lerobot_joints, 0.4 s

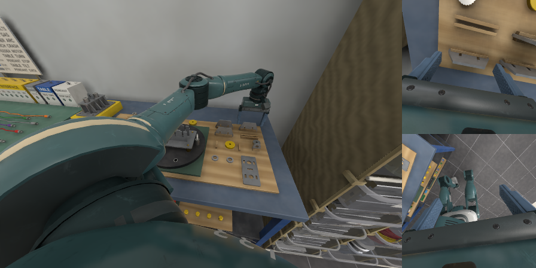R joints 124 46 -74 111 -49 116 -101, 303 -180 344, 0 0 -100, 0 -100 0, 110. L joints 89 31 -90 46 -90 90 55, 619 315 61, 0 0 -100, -64 77 0, 99. Torso joints 351. Base. Head 49 40. Camera 85 64 439, 50 58 -64, 76 -65 0
{"right_j1.pos": 124.1, "right_j2.pos": 45.6, "right_j3.pos": -73.7, "right_j4.pos": 111.3, "right_j5.pos": -49.1, "right_j6.pos": 115.6, "right_j7.pos": -101.0, "right_grip.pos": 100, "left_j1.pos": 89.4, "left_j2.pos": 31.2, "left_j3.pos": -90.2, "left_j4.pos": 46.2, "left_j5.pos": -90.1, "left_j6.pos": 89.6, "left_j7.pos": 54.6, "left_grip.pos": 90, "t1.pos": 350.8, "forward.pos": 0.0, "left.pos": 0.0, "turn_left.pos": 0.0, "pan.pos": 49.1, "tilt.pos": 39.9}

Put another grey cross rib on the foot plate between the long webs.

{"right_j1.pos": 124.2, "right_j2.pos": 45.6, "right_j3.pos": -73.7, "right_j4.pos": 111.3, "right_j5.pos": -49.1, "right_j6.pos": 115.6, "right_j7.pos": -101.0, "right_grip.pos": 100, "left_j1.pos": 86.0, "left_j2.pos": 30.9, "left_j3.pos": -90.6, "left_j4.pos": 45.7, "left_j5.pos": -90.8, "left_j6.pos": 85.9, "left_j7.pos": 54.3, "left_grip.pos": 90, "t1.pos": 350.9, "forward.pos": -0.1, "left.pos": 0.1, "turn_left.pos": 0.0, "pan.pos": 49.0, "tilt.pos": 39.9}
